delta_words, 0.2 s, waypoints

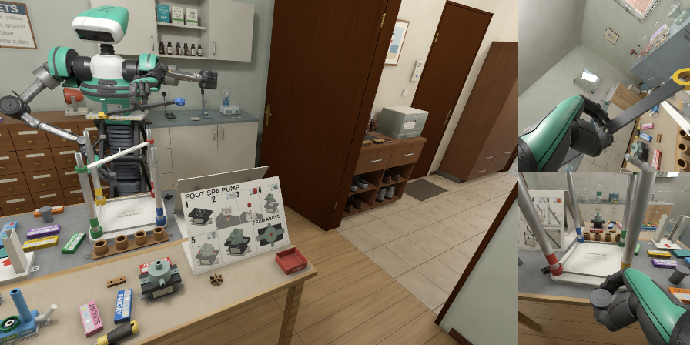R -698 675 1187, 55 82 16, 28 0 -96, 20, tips 15 27 124, 25 62 125, 5 63 125, -10 43 56, -22 42 51. L -438 253 1011, 13 82 -55, 31 50 81, 16, tips 15 -30 124, 24 -61 125, 7 -61 125, -10 -43 56, -22 -42 51. Base. Camera 772, 4 44 90, 100 -8 0

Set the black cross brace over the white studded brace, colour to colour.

R near 1 tipaway 0 close 15t501518495i498491497m500491496r500500500l500500500 L left 20 down 15 near 3 tipaway 5 cw 1 tipleft 1 close 15t502471489i498515494m499513493r500500500l500500500
